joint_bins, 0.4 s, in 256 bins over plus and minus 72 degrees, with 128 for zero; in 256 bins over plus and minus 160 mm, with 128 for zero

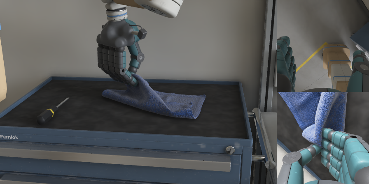R joints 5 62 80 55 -88 -104, 405 -661 68, 1 -12 -99, -11 99 -12, 0, tips 0 -16 180, 43 5 183, 14 5 183, -14 5 183, -43 5 183. L joints 49 13 57 15 -105 97, 652 241 98, 0 0 -100, 0 -100 0, 156, tips 0 97 180, 43 -93 183, 14 -93 183, -14 -93 183, -43 -93 183. Torso joints 728. Camera -586 -41 407, 79 -53 -32, -57 -82 -3

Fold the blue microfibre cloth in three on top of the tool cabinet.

126 124 132 126 129 123 0 128 128 128 128 128 128 128 128 128 128 128 128 128 128 128 128 128 128 128 128 128 255 128 128 128 128 128 128 128 128 128 128 128 128 128 128 128 128
